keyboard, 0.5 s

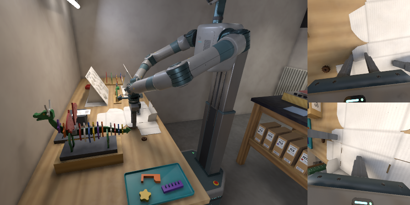R -98 581 1096, 15 83 -54, -25 56 79, 0. L -117 566 920, -2 100 7, -27 -8 96, 45. Base. Camera 1478, 1 40 91, 100 -4 0

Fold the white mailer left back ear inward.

L> a8 r31 w31 x2
